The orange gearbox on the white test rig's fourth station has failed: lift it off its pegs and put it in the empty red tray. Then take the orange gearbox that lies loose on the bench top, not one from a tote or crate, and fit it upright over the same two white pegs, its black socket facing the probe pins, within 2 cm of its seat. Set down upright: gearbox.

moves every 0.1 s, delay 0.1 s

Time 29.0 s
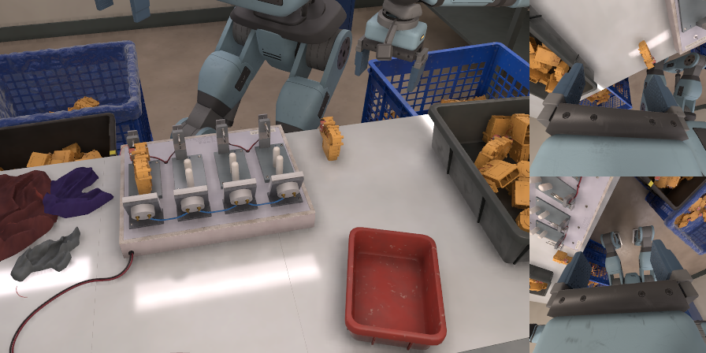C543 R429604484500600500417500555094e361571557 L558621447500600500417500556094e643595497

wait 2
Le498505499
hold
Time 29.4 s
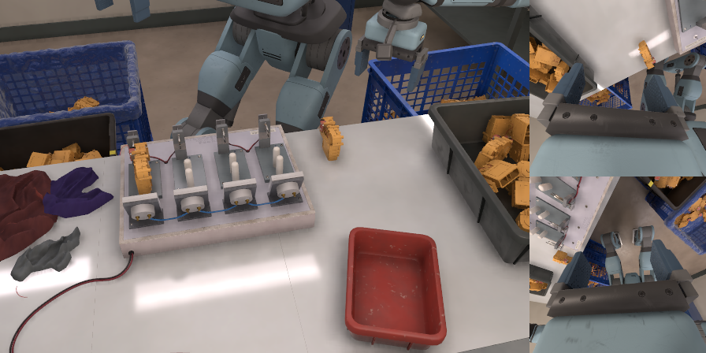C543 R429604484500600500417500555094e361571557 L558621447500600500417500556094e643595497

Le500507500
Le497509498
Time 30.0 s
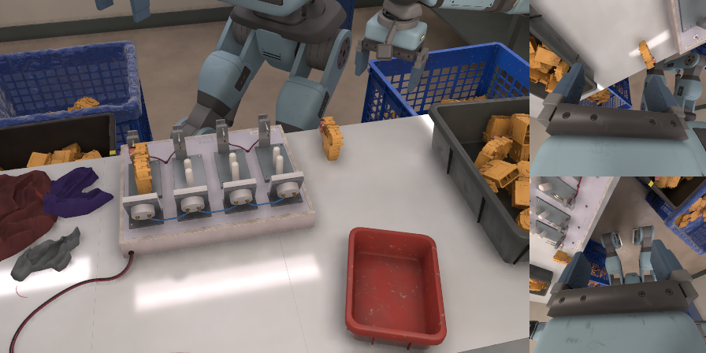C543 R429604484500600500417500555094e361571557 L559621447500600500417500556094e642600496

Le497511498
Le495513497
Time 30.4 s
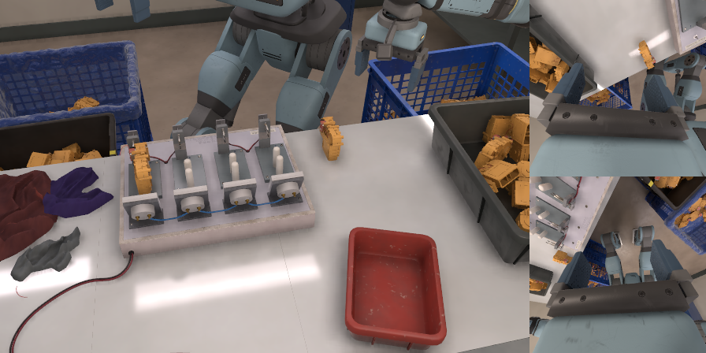C543 R429604484500600500417500555094e361571557 L559621447500600500417500556094e641605495

R500502500499499500460 L499502500499500501472
R499505499498498501460 L496504499497499502500
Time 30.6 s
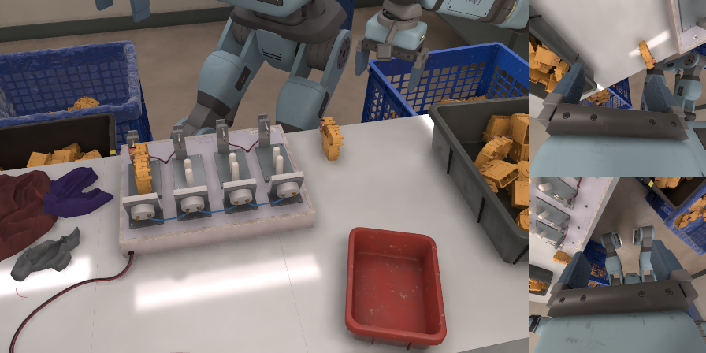C543 R429604484500600500417500555094e361571557 L559621447500600500417500556094e640609495

R497511498496496503460 L492509498494499504500
R496518496492493505470 L487515496490498506500e502512508
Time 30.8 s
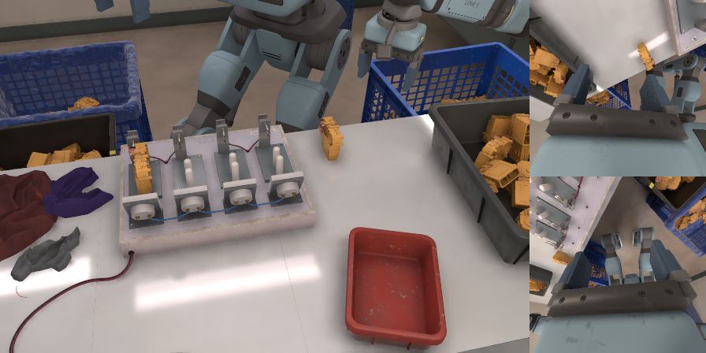C543 R429605484499600499416500554081e361572557 L558622447498600498416500555068e639611495

R496523495489491506500 L484519495487497508500e502516511
R496525494488490506500 L482518495485497509500
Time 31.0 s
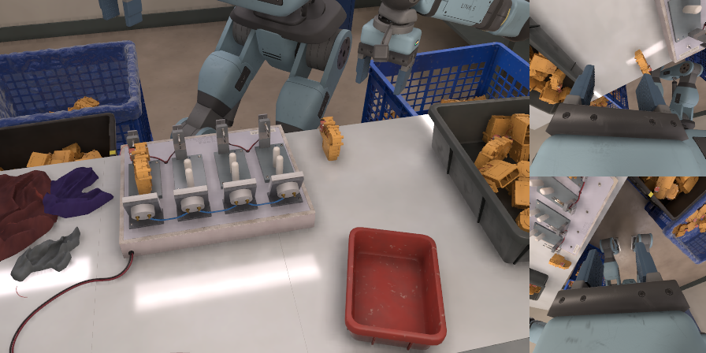C543 R428609483496600493413500550051e360573558 L555625446494599491416500554066e640613497

R495527494487490506500 L480517495484497509500
R495527494487490505500 L479517494484497509500
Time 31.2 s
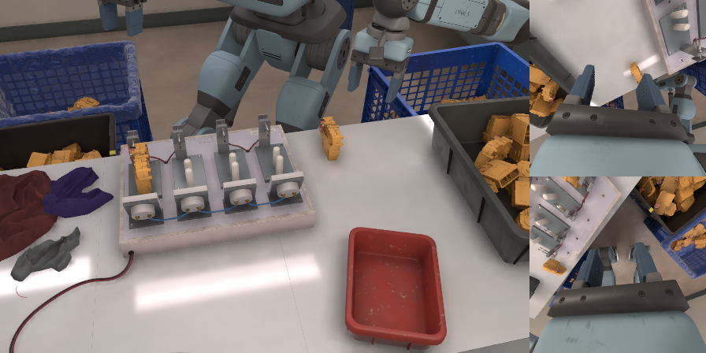C543 R427614482492598483410500543051e359575559 L551629445488597480415500552066e640618499

R496527494487490505500 L478515494485497509500e494527509
R496526494486490504500 L475514495487496508500e492520502
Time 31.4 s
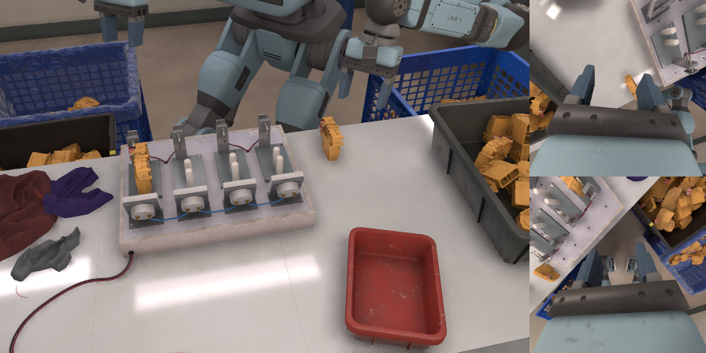C543 R426620481490596473407500536051e357578560 L547633444482593468413500550066e639623501

R497524495488490503500 L473513495491495505500e493503490
R497518496491492502500 L473511496497495501500
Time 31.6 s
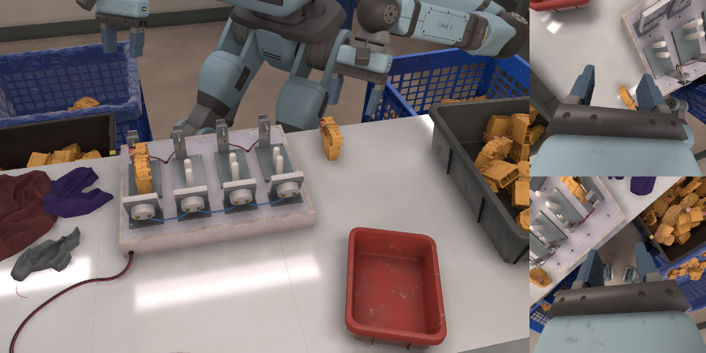C543 R425626479489592462404500529051e355581562 L541636443477588458412500547066e638627502

R498514497492494502500 L476509497502495499500e488485470
R499513497493495501500 L478508497504495498500e479503472
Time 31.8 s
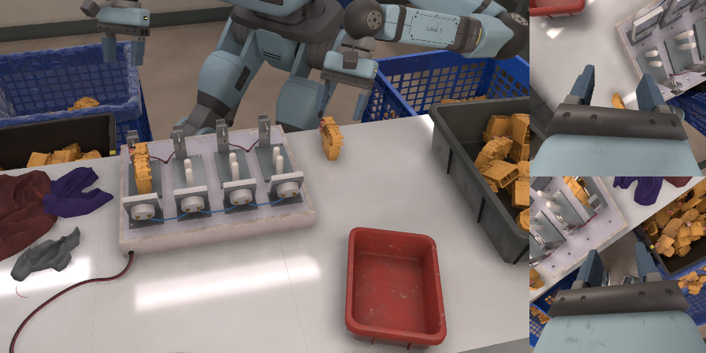C543 R425630479490589455403500522051e353584564 L535639442478586455410500544066e636624497

R498514497493495501500 L475507497504495498500e470521474
R498515495492494501500 L469505496505494499500
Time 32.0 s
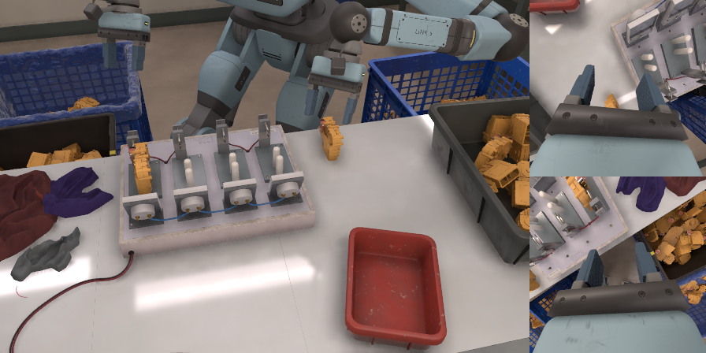C543 R424633478491586450402500518051e352586565 L530641441481588456408500540066e632624491

R499516495491493501500 L465504496506493499500
R499519494489492501500e494514508 L461504495506492498500
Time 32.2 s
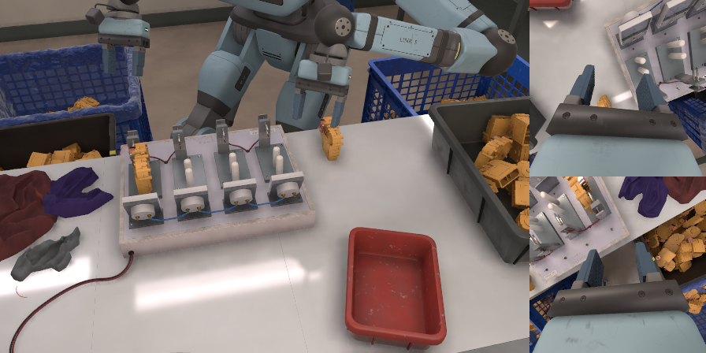C543 R424636477492583444401500514051e351588566 L524642441484590459407500536066e623631485

R499521491487491501500e495517508 L454504495507491498500e443518466
R501522488487490500500 L448503494507491498500e445498463
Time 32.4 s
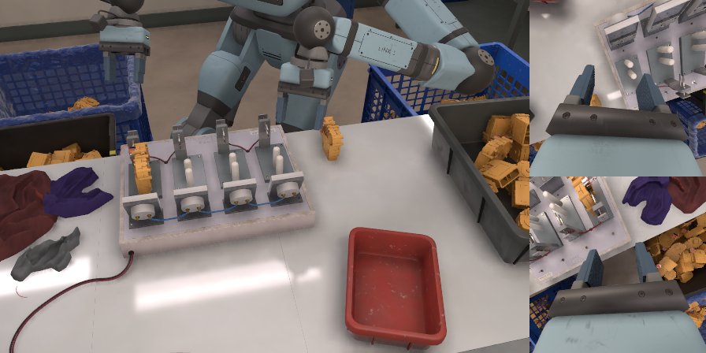C543 R424640476495578438400500508051e350592568 L515643440488592462405500530066e610639479

R502521486486490499500 L447502494507491498500e448488464
R503521486486490499500 L447504495508490499500e449486467
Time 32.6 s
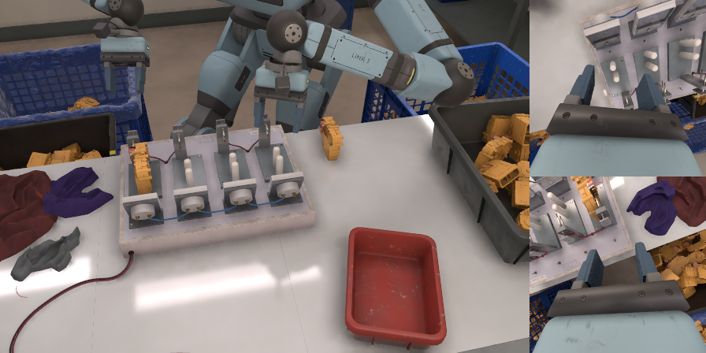C543 R424645473500571430400500500051e349596570 L504644438492594466403500523066e598639471

R504520485486490499500 L447504494508490500500e451482471
R503517485488491498500 L447504494508490500500e452479475
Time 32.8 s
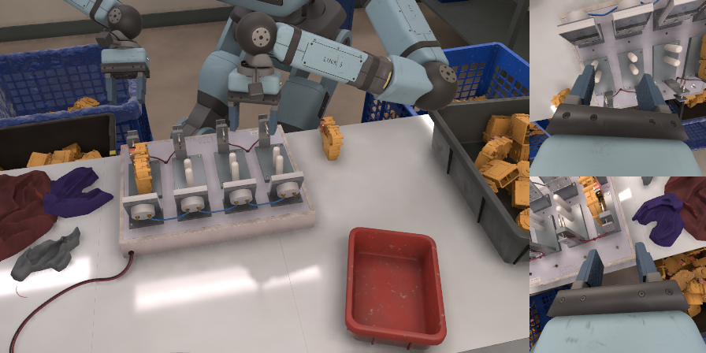C543 R425650470506563423400500493051e349602571 L492644438496596471401500516066e586636463

R503512489491493498500 L447504495508490500500e452477478
R502507493494496499500 L447504495508490501500e453476481
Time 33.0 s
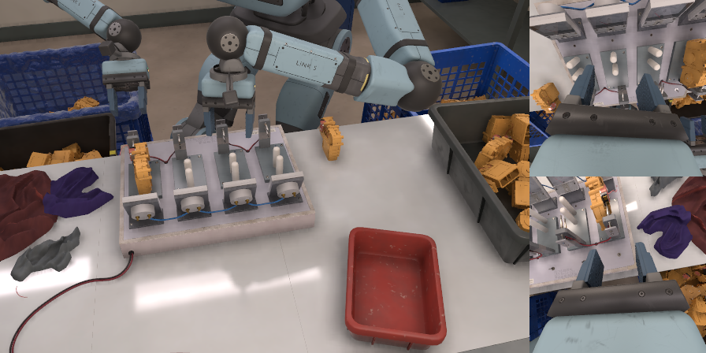C543 R425654466512556418401500486051e349608572 L480645436499597477400501508066e575632458

R502504496497498500500 L447504494509490501500e452478485
R500502497498499500500 L447504494509490501500e450484491
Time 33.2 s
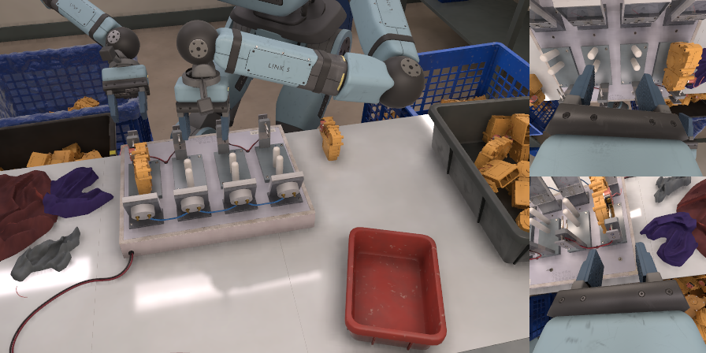C543 R426656465515552416402500482051e350611573 L468646436501598482400501501066e564626454

R500501498 L447504494508490502500e448493497
L451503495507490502500e451499502
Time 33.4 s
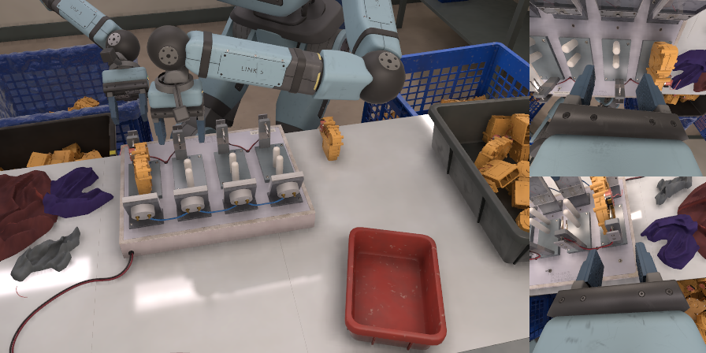C543 R426656464516551415402500481051e350612573 L457647434502599489400501493066e553622451

R501500500500499500500 L460503496506492502500e460500504
R500500500 L471503497505495502500
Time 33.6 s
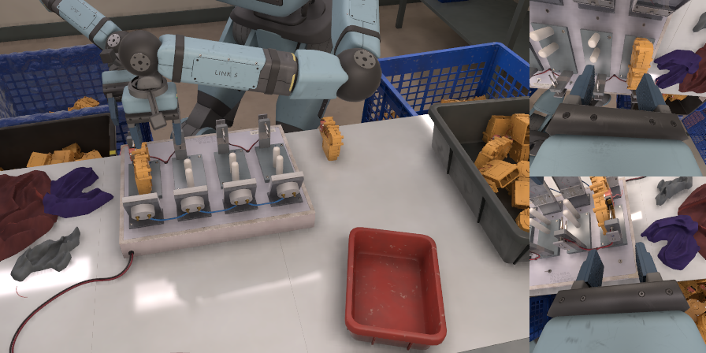C543 R426656464516550415402500481051e350613573 L446647433502600495401501485066e542622452

L483503498503497502500
L491502499501498502500
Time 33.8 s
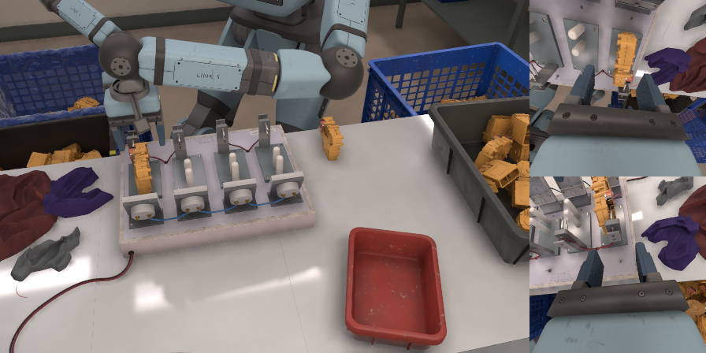C543 R426656464517550415402500480051e350612573 L439648433501600498402501481066e535621453

R501500500 L495501499501499501500
hold
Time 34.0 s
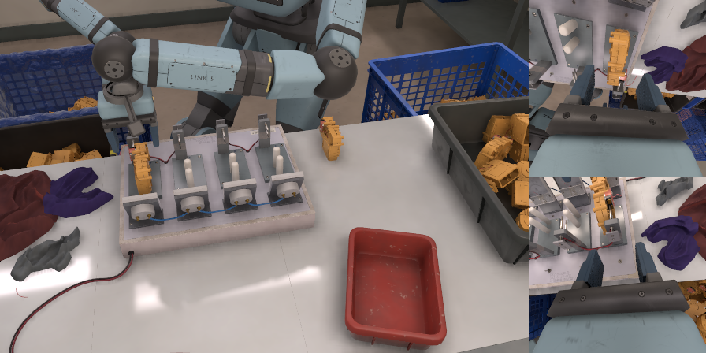C543 R426656464517550415402500480051e350612573 L437648433500600499402500480066e533621453

L499500499
R500500500
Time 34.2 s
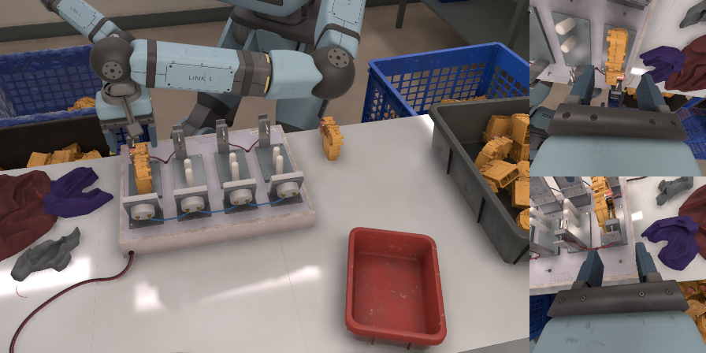C543 R426656464517550415402500480051e350612573 L436648433500600500402500480066e532621454

L500500500
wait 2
R502503496 L502504498501499501500
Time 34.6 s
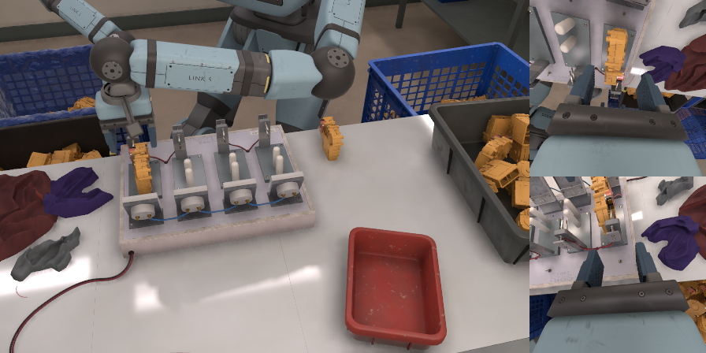C543 R426656464517550415402500480051e350612573 L436648432500600500402500480066e532621454

R503505492 L503509495503498502500
R505509487499500499500 L504517493504497502500
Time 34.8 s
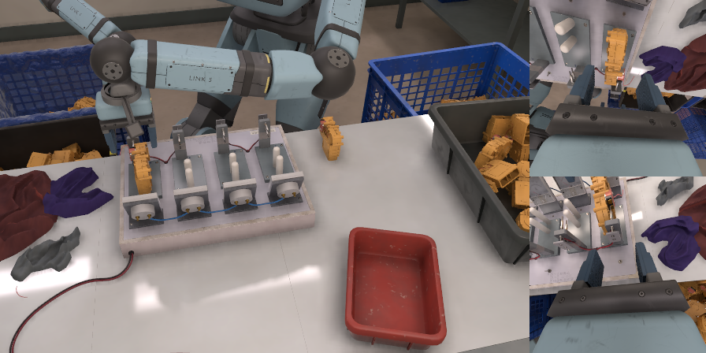C543 R426657463517550415402500480051e350613572 L436649432500600501402500479066e532622454

R506511483 L504524493504496502500
R505510484500500500500 L503529496
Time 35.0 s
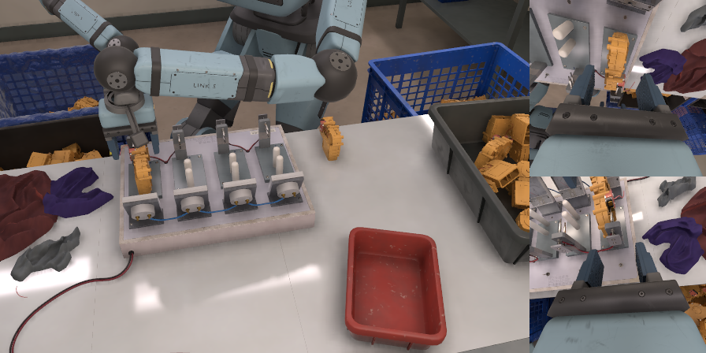C543 R427659460517550415402500480051e352615571 L437652431498600504403499477066e533624454

R504507487 L502531499
R502505492 L500526500
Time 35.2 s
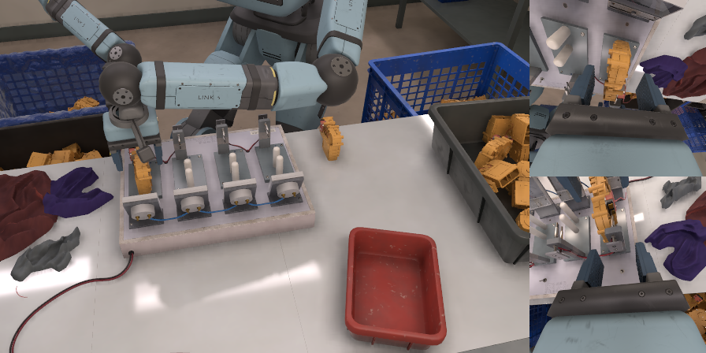C543 R428661457517550415402500480051e354616568 L438659430497600506403499475066e534627455

L500520500
R500500499 L499511500
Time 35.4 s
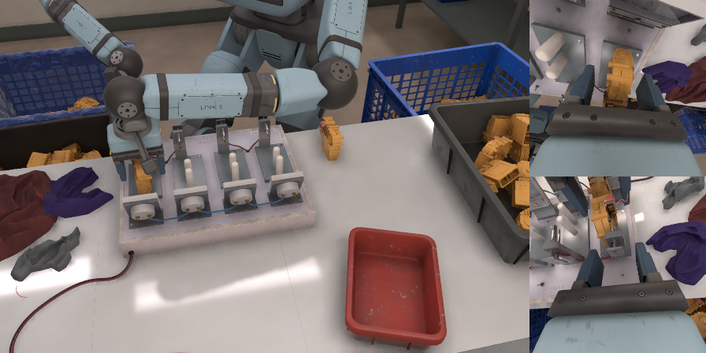C543 R429662455517550415402500480051e356617567 L438665430497600506403499475066e534630456

L500505500
hold
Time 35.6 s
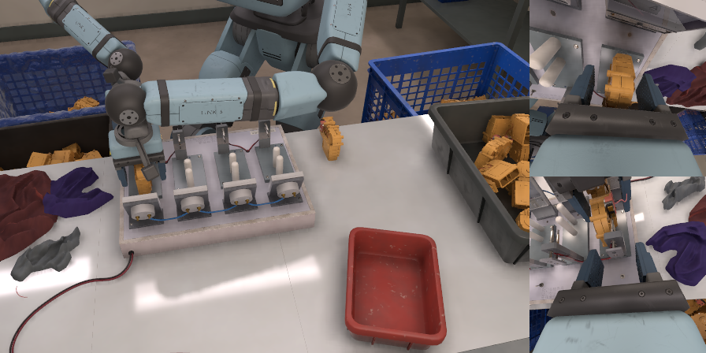C543 R429662454517550415402500480051e356617567 L438667430497600506403498475066e534631457

R500500500
R500500500500500500464 L500500500500500500460
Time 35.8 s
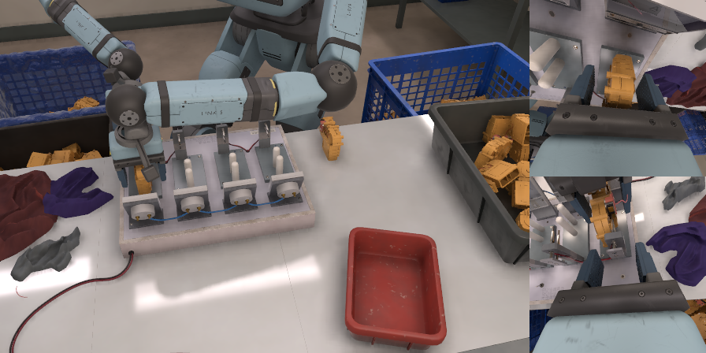C543 R429662454517550415402500480051e356617567 L438668430497600506403498475066e534631457

L500500500500500500460
L500500500500500500460
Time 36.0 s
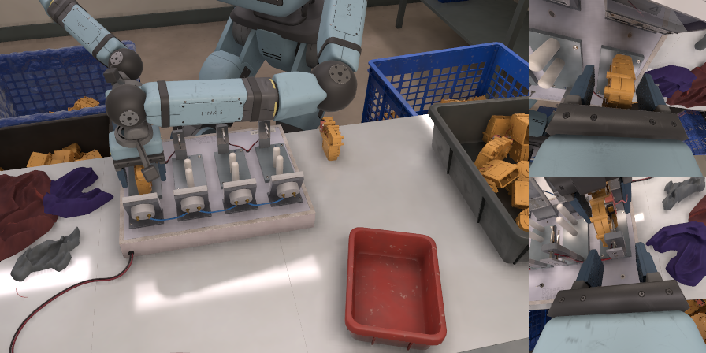C543 R429662454517550415402500480045e356617567 L438668430497600506403498475066e534631457

L500500500500500500460
L500500500500500500462
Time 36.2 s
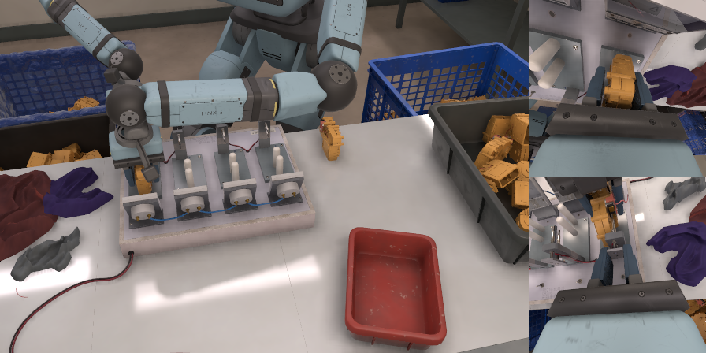C543 R429662454517550415402500480020e356617567 L438668429497600506403498475029e534631457

hold
R499500500500500500494
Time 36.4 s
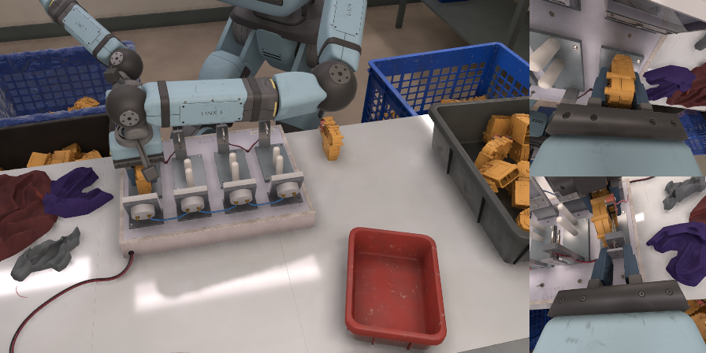C543 R429662454517550415402500480019e356617567 L438668429497600506403498475029e534631457

R499500503
R498500506
R498500506
